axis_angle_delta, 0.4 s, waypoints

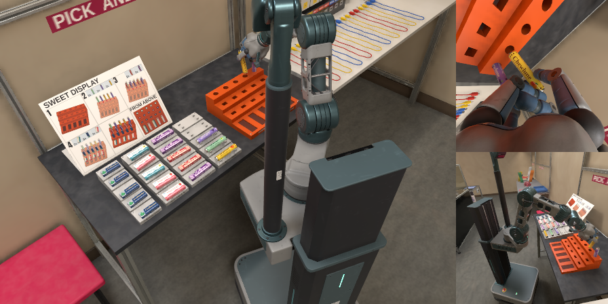R 702 -26 1036, 63 31 -72, 65 30 70, 0, tips 0 23 126, 17 0 161, 0 -18 94, -18 0 161. Base. Camera -615 424 1875, 68 -18 -71, -31 -95 -6

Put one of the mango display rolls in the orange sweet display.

position: 0.4 0.1 -1.0; rotation: -0.41 -0.87 0.28 0.3; gripper: 0.0; thumb: 0.0 0.6 -0.7; index: -1.6 0.0 -0.8; middle: 0.0 -0.5 0.1; ring: 1.6 0.0 -0.7
base: 0.0 0.0 0.1
